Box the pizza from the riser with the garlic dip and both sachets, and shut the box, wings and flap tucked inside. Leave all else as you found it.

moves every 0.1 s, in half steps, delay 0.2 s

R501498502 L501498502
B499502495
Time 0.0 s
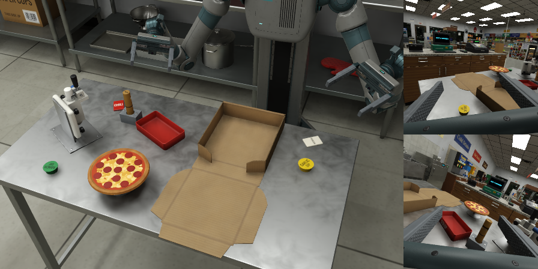C542 R447720586500507400403475499128e470784698 L603709511416507446446476581128e672775592

B497509481
B495518463
B493525447
B492529438
B491531434
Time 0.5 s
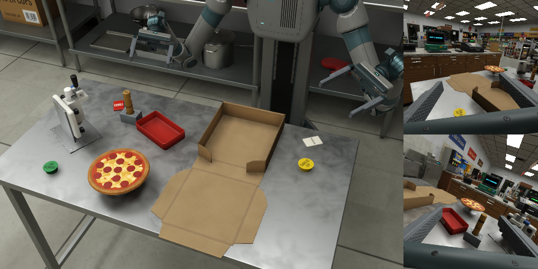C542 R445721593495507400403476504128e475784704 L597709510414507450450477583128e671775587

B492529438
B493524448
B495517463
B497508481
hold
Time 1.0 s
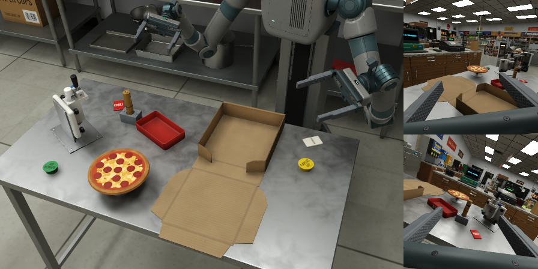C542 R445720624472507404407475526128e497784724 L573709509404507471470476593128e663775568

hold
hold
hold
hold
E505497
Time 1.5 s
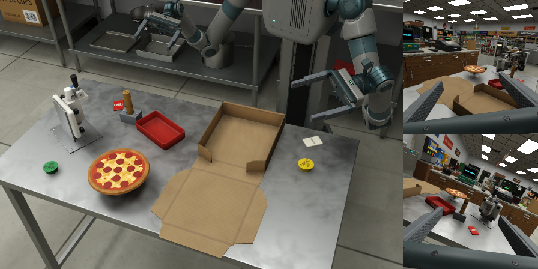C542 R444721627470507405407476528128e500784727 L570709509404507473472476593128e662775566

E525485
E549471
E566461
E560464
hold
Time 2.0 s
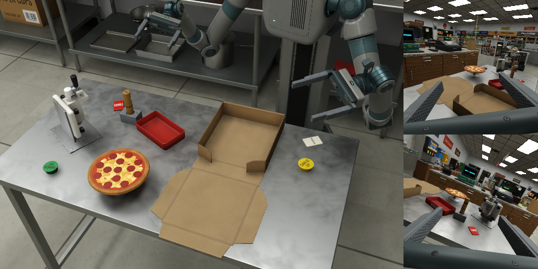C542 R445720627470507405407475528128e500784727 L571709509404507473472476593128e662775566

hold
hold
hold
hold
hold
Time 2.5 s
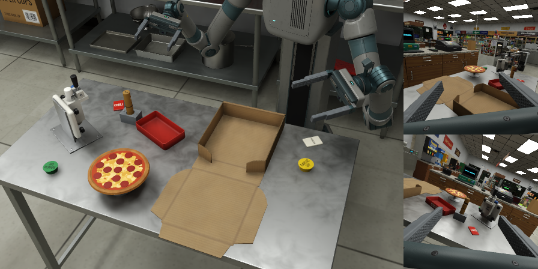C542 R445720627470507405407475528128e501784727 L571709509404507473472476593128e662775566

hold
R500496484501498506500 L503508496501500493495
R498492464504498511496 L507520492501500486483
R496488431507496521500 L513540481501500474500
R494484407509494529500 L517554472503500464487
R493484385513494536500 L521566468502500455500
R491484374515492540493 L523570467502500451487
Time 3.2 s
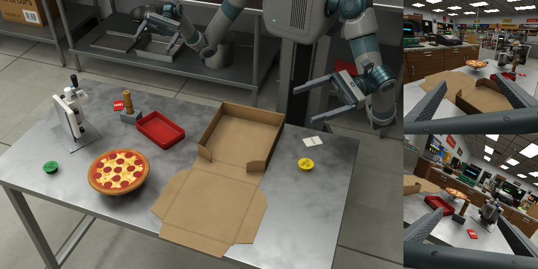C542 R444720622471507405408470526124e498783724 L572712508405514473471478593111e664773564

R493486369515492542500 L524574466502502451500
R493488369516492544500 L526574465502500451485
R493494369516492544500 L527572466502500451500e525440454
R490498368516492544493 L527572466501500449500e515440453
R490504368515492542500 L527568466502500451500e507442455
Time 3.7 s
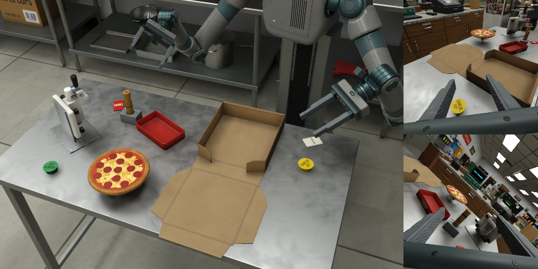C542 R442717594474509404421441516117e485778708 L576729499416547474465488593070e674761555

R490508368515492542500 L526564469503500452500e502446458
R493512369515492542500 L523552476502500462500
R493516369515492542490 L518538483502500471500
R491524370515492542500e480462415 L511520491
R489530371516492541500e485462417
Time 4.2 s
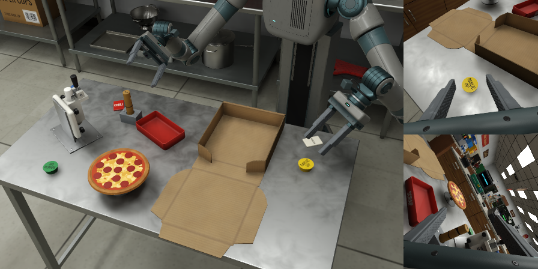C542 R440718569476512404439421506110e477770690 L581741493434571475463498593070e677750547

R490536372516492541500
R490540375515492540500 L499498503499500498500
R491546377514492541500 L499498503
R490550380513492539500
R491554386514494538500
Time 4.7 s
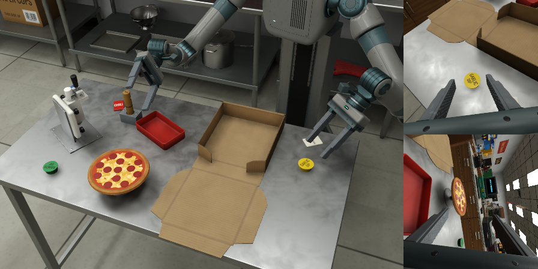C542 R438726539477516404468406492100e474762674 L582744492439575476463500593070e677748545

R491552395512494534500
R492544417510496526500
R494534441506496519500
R496520468504498511500
hold
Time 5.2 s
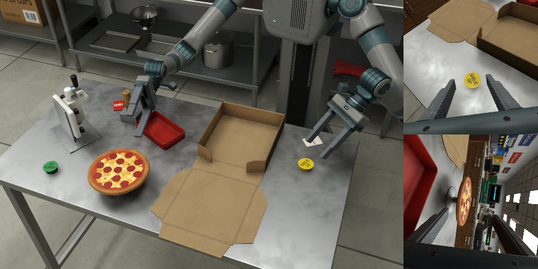C542 R436735518478518404491402483100e473754659 L582744492439576475463500593070e677748545

hold
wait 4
R500496504 L498496505
R499496507 L498494505
hold
hold
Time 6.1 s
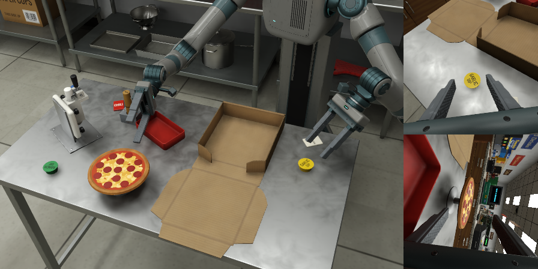C542 R436738514478519404496402481100e473752656 L582744492439576476463500593070e677748545

hold
R501496502
hold
R499498494
R494502481
R490506462
R484508447
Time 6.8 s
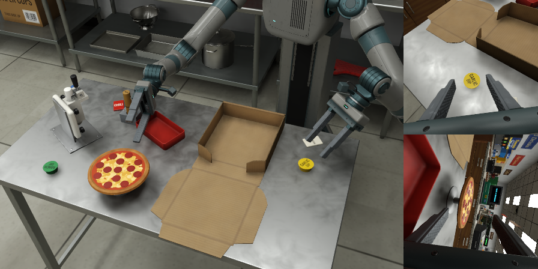C542 R435738514478519404496402481100e473752656 L582744492439575476463500593070e676748545

R483510441
R484508443
R486508451
R489506460
R492504473
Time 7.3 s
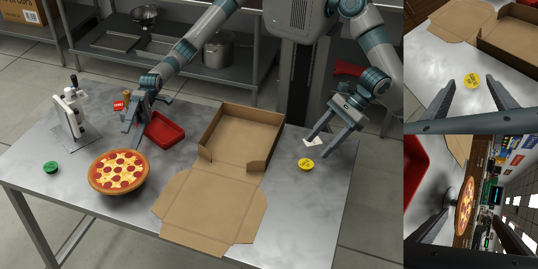C542 R432740502478519404496402481100e474745647 L582744492439576475463500593070e676748545

hold
hold
hold
R502496503500500500478
hold
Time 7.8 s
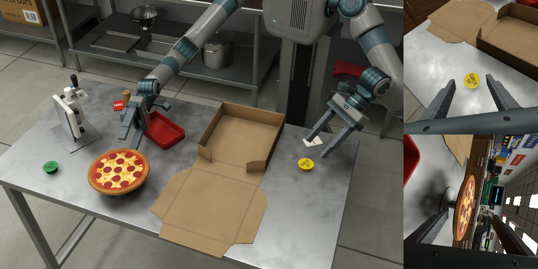C542 R431741497478519404496402481100e475740642 L582744492439576476463500593070e676748545

hold
hold
R500496504500500500479
hold
hold
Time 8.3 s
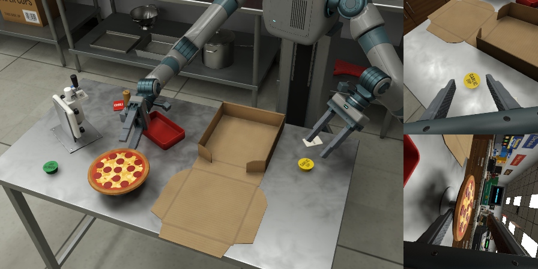C542 R431741497478519404496402481064e475740641 L582744492439576476463500593070e676748545

hold
R502496503500500500480
hold
hold
hold
R501496502498500501481
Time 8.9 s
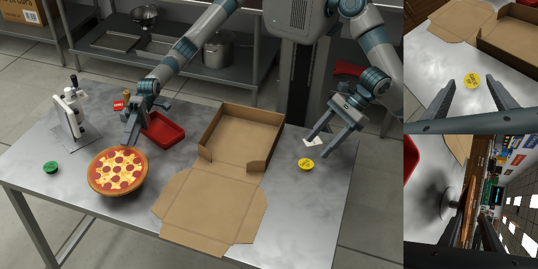C542 R431741497478519404496402481037e475740641 L582744492439575476463500593070e676748545

hold
hold
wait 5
R503496505
hold
hold
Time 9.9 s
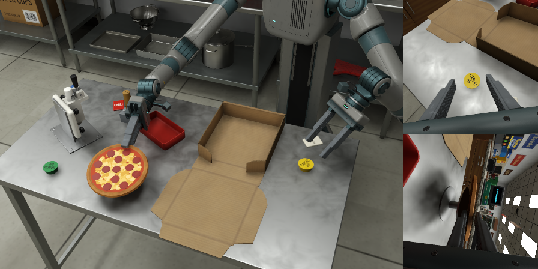C542 R431741497478519404496402481018e475740641 L582744492439576476463500593070e676748545

hold
R500496504499500498496
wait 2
R500496504500500500500
hold
R502496503500500500496
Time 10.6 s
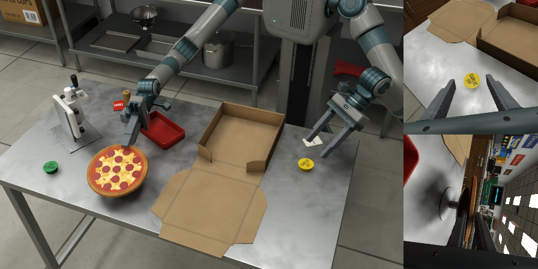C542 R431741497478519404496402482018e475740642 L582744492439576476463500593070e676748545

R502496503
R502496503500500500497
hold
R502496503498500501497
R502492503
R502478503496500500500
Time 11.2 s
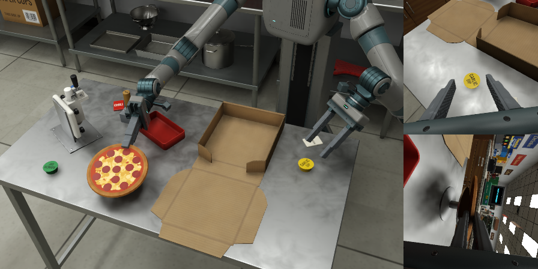C542 R431741497478520405496402481011e475740641 L582744492439576476463500593070e676748545

R502458503494500501500
R502438503489500501500
R502426503488500502500
R502428503486500503500e501492493
R502436503488500502500e502494492
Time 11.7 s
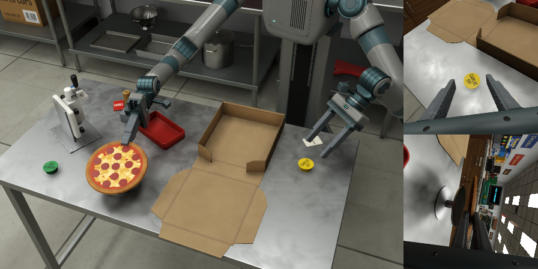C542 R431737497477518404496402483010e474739641 L582744492439576476463500593070e676748545

R502458503490500503500
hold
R500488504
hold
hold
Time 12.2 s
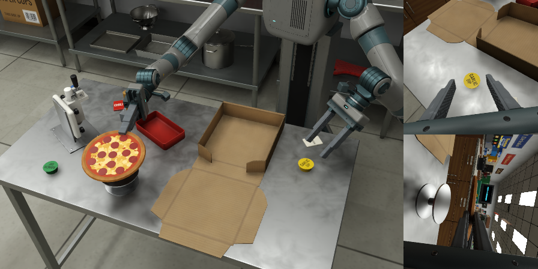C542 R431726497477511403498401489010e474738641 L582744492439576476463500593070e676748545

hold
R519496513497496499500
R540498521497492499500
R572500538498486501500
R598500548498482501500
R618502560498478501500
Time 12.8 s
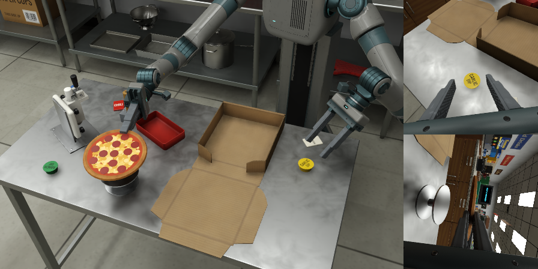C542 R432726498478511403498401489010e474740642 L582744492439576476463500593070e676748545

R629502563498474501500
R636502566498474501500
R636502566498472501500
R637502568497474499500
R636502566497472499500e502536549
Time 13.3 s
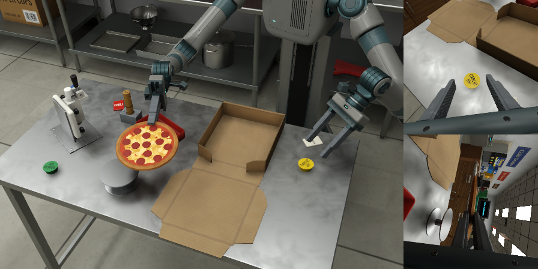C542 R456727509493511401500401489010e473750654 L582744492439575476463500593070e676748545

R637504568497472499500
R637504568498472501500
R637504568498474501500
R635504569498474501500
R635506569500474500500
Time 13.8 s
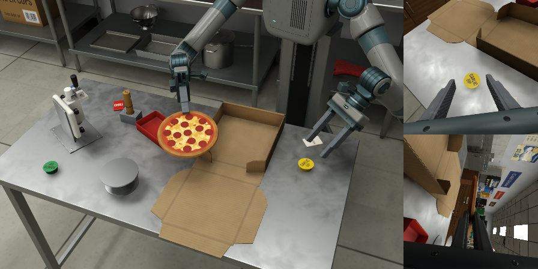C542 R483728522512511401502401489010e473758665 L582744492439576476463500593070e676748545

R634508567500472500500
R628518564502474499500
R614526555505476502500
R583546538512484505500
R550564520520490507500
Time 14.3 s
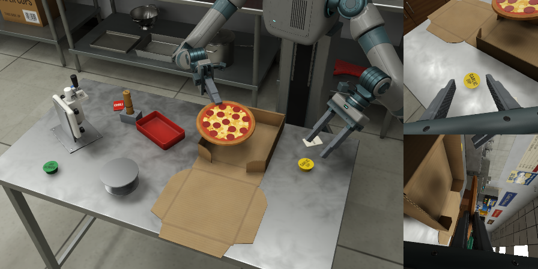C542 R508730534528513405504401488010e475763672 L582744492439575476463500593070e676748545

R524572505524496510500
R510570497529498511514
R504552495532498512500
R503536496535500513514
R502524499537500513500
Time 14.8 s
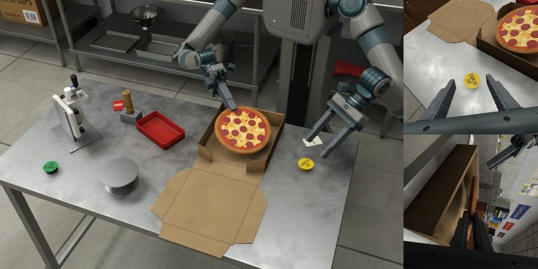C542 R522743540535528411511404474023e475763672 L582744492439576476463500593070e676748545

R501520502538500515504
R499522503538500515500
R499524503538500515500
R498526505538500515500
R497526506538500515504e502452439
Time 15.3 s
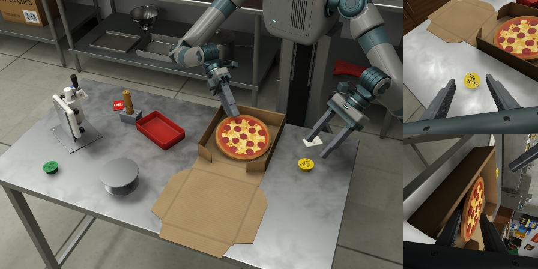C542 R522750539532553422520415450042e472753661 L582744492439576475463500593070e676748545

R497522511537500516500e505450440
R496516514537500516500
R495510516537500516500
R492508518536500514500
R494504517530500513500
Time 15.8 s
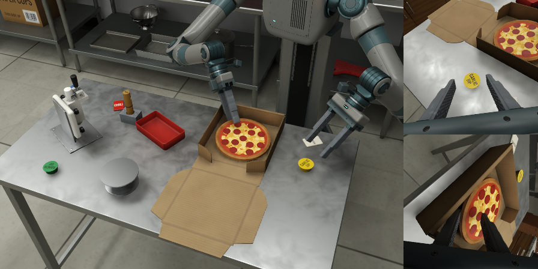C542 R522755540524575439528434430046e471743649 L582744492439576476463500593070e676748545

R494502515524500510500
R497500511
hold
hold
hold
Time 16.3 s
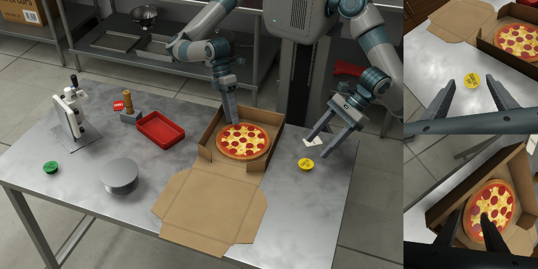C542 R521757542518588456533452419046e472733640 L582744492439576476463500593070e676748545

hold
hold
hold
R500500500
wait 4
R496482509 L494512501
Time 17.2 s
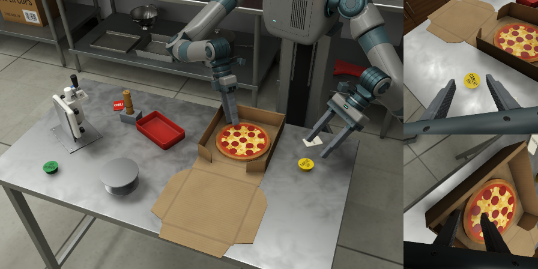C542 R521757542517588456533453418046e472733640 L582744492439576476463500593070e676748545

R494462517 L486526499500500500497
R487432530500502500500 L475546496
R481414540 L471556493500500500497
R465410547502508495500e469464515 L471558493
R447422553500516488500 L474552494498500501497
R425448551500526479500 L479542496
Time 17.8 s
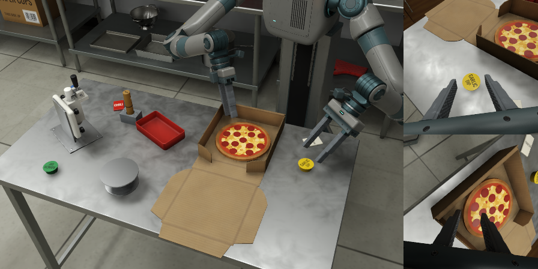C542 R519751545517588456533453418046e469729640 L579749491439576476463500593064e675751546

R412476547500534475504 L482534496500500500497
R404496542500538472500 L488520500
R402502539500538472500 L494508501500500500497
R401504537499538473500e472530577
R400504538499540473500e476528575 L501498502500500500497
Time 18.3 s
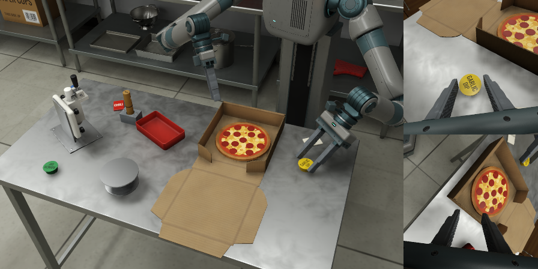C542 R504739555520586453511450414050e461728651 L574759490439575476463500593058e672755548

R400504538499540473500e479528574
R400504538500540472504 L501498502500500500497
R400504538500540472500
R400506538500540472500 L501498502499500498497
R400504538499540473500
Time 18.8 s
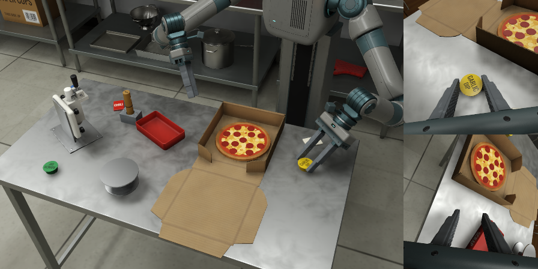C542 R484740562523581446477451416054e456733667 L574760490439575476463499593050e672755549

R400504538499540473500 L501494502
R400504538499540473500 L502478503e491498496
R400504538499540473506e495514553 L505458504
R400504538499540473500 L507432505
R400504538499540473500 L513414507
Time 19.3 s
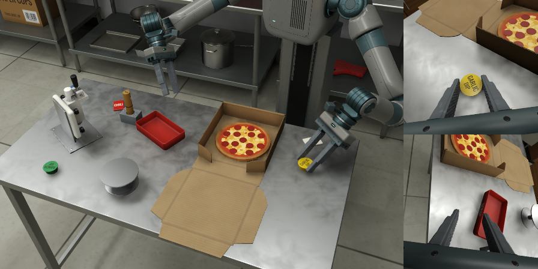C542 R463741570522577440445459427054e453736681 L574759490439576476463500593048e672755548

R400504538499538473500 L510414506
R398506539499540473500 L510428506
R398506539499540473500 L506456506
R398506539500540472500 L504476503
R400504538500540472500
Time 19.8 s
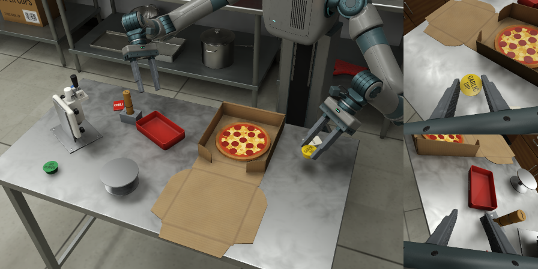C542 R442742577519572433420472446060e452737692 L576745490439576476463500593048e671748543

R400504538499540473500e498498517
R401506537499538473500
R409506535498536476500
R424504529500530479500
R446502521499522487500
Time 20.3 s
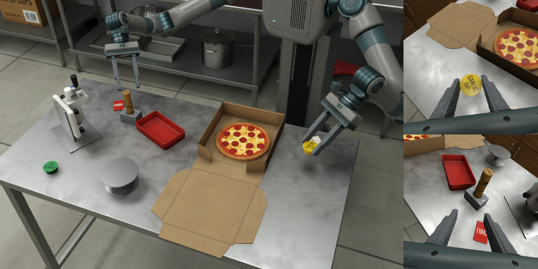C542 R421744585514568428405490471060e451737698 L576742491439576476463500593048e671746542

R468498513501514493500
R486498508
hold
hold
hold
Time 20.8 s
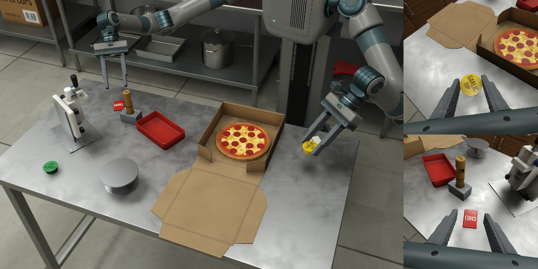C542 R410745589510567426401500486060e450736699 L576742491439576476463500593048e671746542

hold
hold
L503498501
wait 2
Le504498500
Le523482496
Le540464494
Le554450490
Le556444489
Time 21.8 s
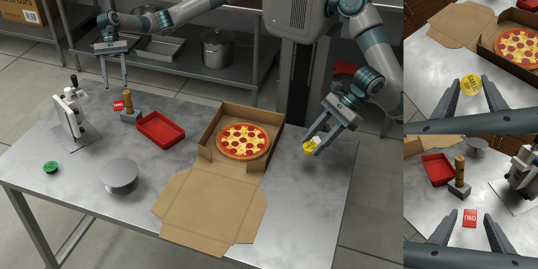C542 R410745589510567427401500486060e450736699 L576742490439576476463500593048e671746542

Le556444489
Le556444489
Le556444489
Le556444489
Le556444489
Le556444489
Le556444489
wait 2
L492486507499498503500
L477472513
L455450523500494500500
L437432531500492500500
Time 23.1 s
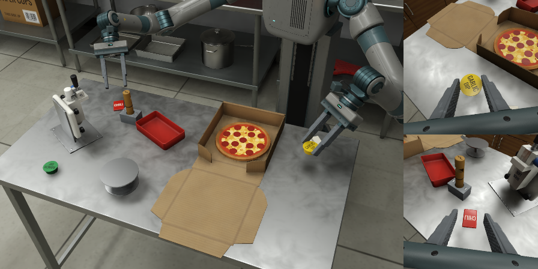C542 R410745589510567427401500486060e450736699 L576742491439576476463500593048e673745542

L419424539500490500500
L405426544498490501500e411454456
L395440550499490503500e405458462
L389456551499488503500e408456467
L386480555499488503500e407468477
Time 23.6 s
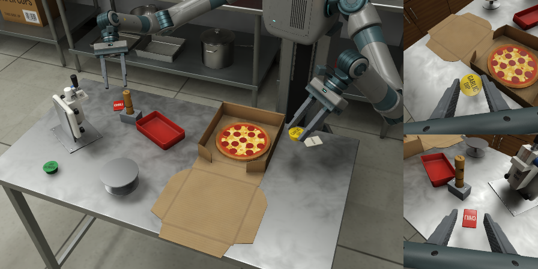C542 R410745589510567427401500486060e450736699 L565731495440575473459500591048e659740535

L384502556499486503500e402486489
L388526554499488503500
L393546551499488503500
L404564545499490503500
L418578537500490500500
